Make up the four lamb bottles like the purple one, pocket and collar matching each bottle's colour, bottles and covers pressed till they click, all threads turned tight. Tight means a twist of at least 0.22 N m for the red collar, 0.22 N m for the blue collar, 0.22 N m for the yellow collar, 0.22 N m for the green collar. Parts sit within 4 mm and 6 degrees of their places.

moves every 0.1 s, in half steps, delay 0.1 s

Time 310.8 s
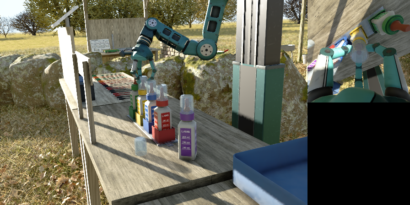C515 R484558573498600500567501575037t500474651i525514651m478513651e556528575

R500496500
hold
hold
R500494500m544475463
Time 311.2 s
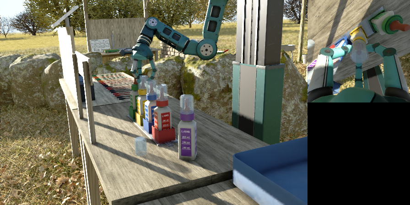C515 R484558573498600500567501575037t500474651i525514651m478513651e556528575

R500486500
R500482500
R500484500
R500498500
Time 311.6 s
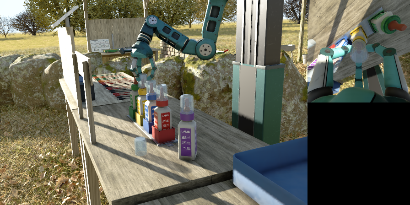C515 R484555573498600500567501574037t500474651i525514651m478513651e555527575

R500516500
R500530500
R500536500
R500532500
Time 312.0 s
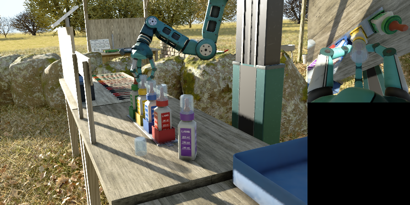C515 R484558573498600500567501575037t500474651i525514651m478513651e556528575

R500530500
R500532500
R500534500
R500526500
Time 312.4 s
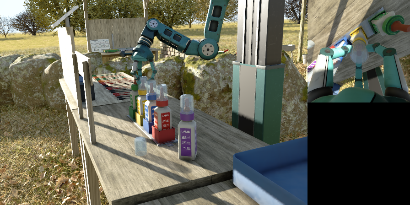C515 R484559573497600500567502575036t500474650i525514651m478513650e557528575

R500516500
R500506500
R500496500
R500494500
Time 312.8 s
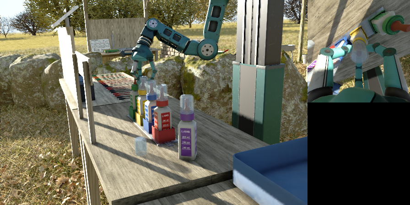C515 R484559573498600500567501575037t500474651i525514651m478513650e557528575

R500494500
hold
hold
R500498500t500528486i466480478m534480477
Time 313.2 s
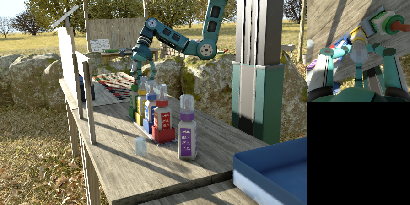C515 R484559573499600500567501575037t500474651i525514651m478513651e556528575

R500500500t500509497i489493496m511493496
R500502500t500499500i500500501m500500501
Rt500499500i501500500m499500500
R500488500t500499499i501500499m499500499
R500468500t500499499i501501499m499501499
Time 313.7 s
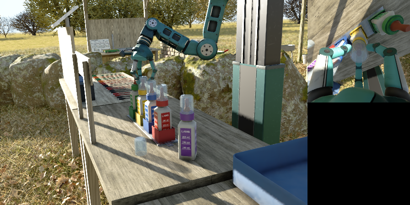C515 R484559573498600500567501575041t500471651i527515652m476514652e556528575

R497452497t500494500i505503500m493504500
R496448485500502500500t500488501i510506500m488507500
R490454454498504499500i507504501
R484464421498506499500t500494501m494503501
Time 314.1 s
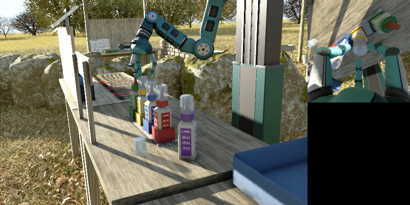C515 R484550572498600500567501574054t500465651i531518652m470517652e552527575

R480478402501504498500
R479494393501502498500
R484510392
R488522397
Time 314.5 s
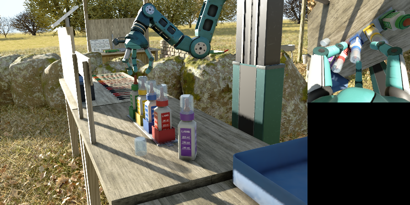C515 R480545552499600501569500572066t500459652i536521652m464521653e546525569

R495536402497498501500
R500546406497496501500
R502556409500496500500
R503564412500496500500
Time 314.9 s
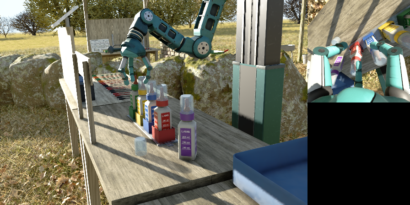C515 R478552530499600500568500573066t500459652i535520652m464521653e546524562

R506568417497494501500
R508570421497494501500
R509574423497496501500
R510578428499494502500
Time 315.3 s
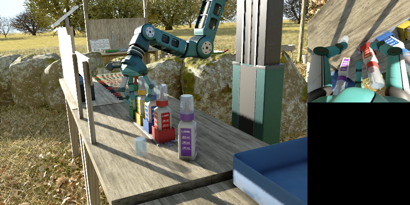C515 R479566511500600500565500576066t500459652i535520652m464521653e546524557

R510580432500494500500
R509576440498494499500
R507564459
R504548480497498501500
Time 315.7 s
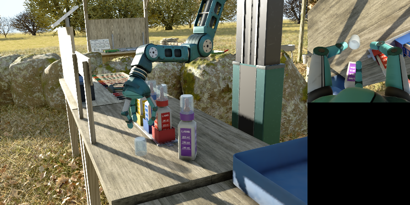C515 R481583495500600501562499578066t500459652i535520652m464521653e544521550

R501524494
hold
R501500503
hold
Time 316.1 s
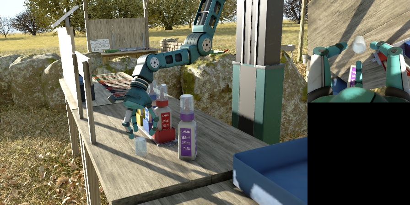C515 R482589493500600500561500579066t500459652i535520652m464521653e543520548

hold
hold
R498514499t500505500i496498500m505497500
R498526499
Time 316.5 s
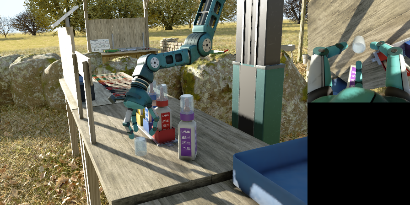C515 R482590493500600499561501579065t500459652i535520652m464521653e543521548

R499532502i496498500m505497500
R499534502t500504500i496498500m505497500
R500530500t500504500i496498500m505497500
R500524500t500504500i496498500m505497500
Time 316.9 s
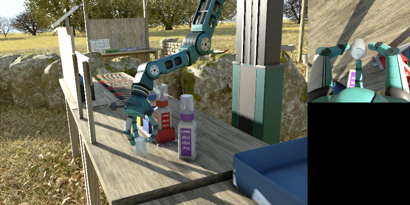C515 R482597493500600500561500579052t500465652i530518652m471517653e542520547

R500516500t500504500i496498500m505497500
R500510500t500504500i496498500m505497500
Rt500504500i496498500m505497499
Rt500499500i500500501m501499499
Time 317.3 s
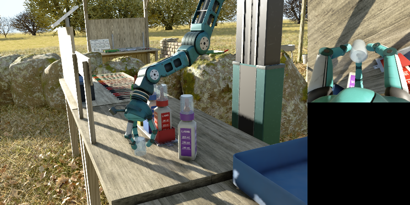C515 R482600493500600499561500579042t500470652i526515652m476514653e540519546

Rt500515494i481489491m520489490
Rt500530485i464479476m536479475
Rt500540476i454474461m545474460
R500498500i456474463
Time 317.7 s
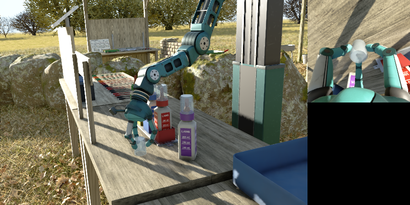C515 R482600493500600500561500579038t500472651i524514651m478513652e540519546

R499484508502502501500t500537477
R496468520502504501500m544474461
R491450540500506500500
R486438557500506500500
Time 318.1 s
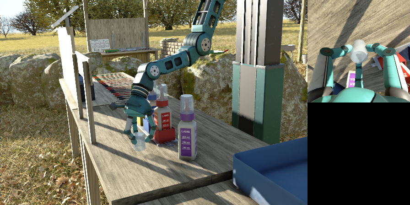C515 R481596496499600500563500578037t500473651i524514651m478513651e542520548

R486432568500506500500
R483430573501508498500
R482432575501508498500
R485434574501506498500
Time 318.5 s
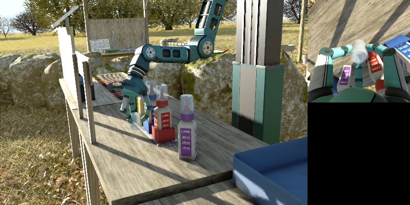C515 R478580511499600500567501574037t500473651i524514651m478513651e547524557

R484434576500506500500
R483434578502506501500
R485436579503506499500
R485436579501506498500
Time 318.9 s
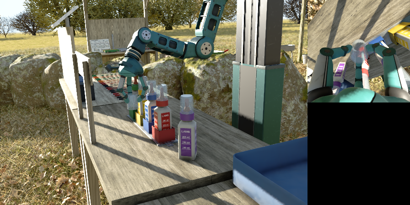C515 R475566528499600500571501571037t500473651i524514651m478513651e548525562

R485438579501506498500
R486440581501506498500
R490442583
R491444586502504501500
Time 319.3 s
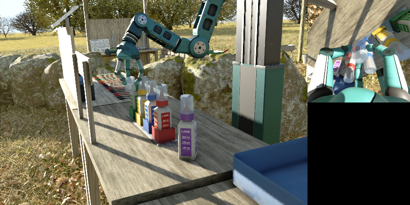C515 R472552546500600499574501568037t500473651i524514651m478513651e544524567

R493448586502504501500
R494450589501504498500
R497456592501504498500
R500462596
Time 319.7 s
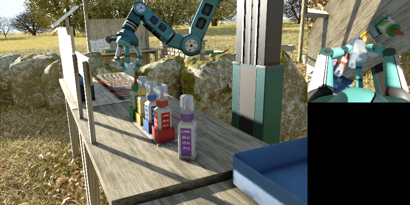C515 R470541566500600500576501565037t500473651i524514651m478513651e538522573

R503474597
R506488601500502500500
R513510595
R515528585
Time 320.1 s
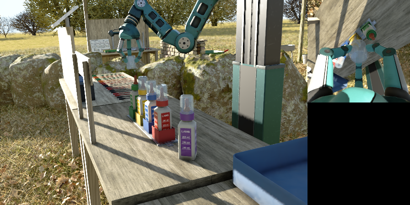C515 R472536588499600499576501564037t500473651i524514651m478513651e535520583

R512536558
R508532532
R503520512
Rt500536478i455475462m545475461
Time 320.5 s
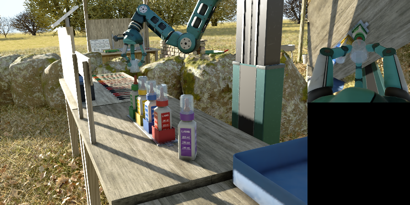C515 R474543599500600499576501565037t500473651i524514651m478513651e538521587

R500500500
hold
R500502500
R503514499
R503530497i455475462m545475461
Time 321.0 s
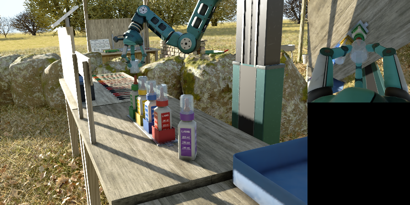C515 R474544599500600500576501564037t500473651i524514651m478513651e539521587

R503542497i455475462m545475461
R501546498i455475462m545475461
R500544500i455475462m545476461
R500542500i455475462m545476461
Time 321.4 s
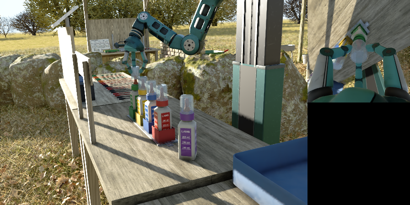C515 R475552599500600499576500564037t500473651i524514651m478513651e542523585

R500540500i455476462m545476461
R500536500i455476462m545476461
R500528500t500536479i455476463m545476462
R503530499501500498500
